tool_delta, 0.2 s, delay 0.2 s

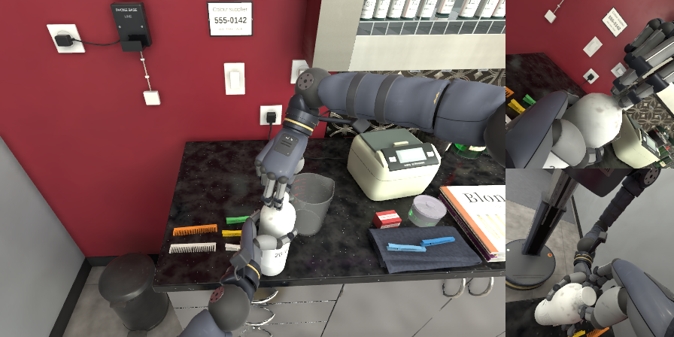R 57 414 396, -6 100 1, -56 -3 -83, 23, tips 15 27 124, 25 67 126, 6 65 126, -10 40 59, -21 40 54. L 72 500 402, 85 10 52, 52 1 -85, 60, tips 13 -14 123, 23 -95 127, 4 -84 125, -12 -90 122, -26 -98 106. Camera 1578, 0 65 76, 100 0 0

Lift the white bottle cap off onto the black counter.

R501500500500501397485t501518495i499490497m500492497r500501498l500501498 L493501500500499498485t500455485i498517502m500511498r500505500l501507503
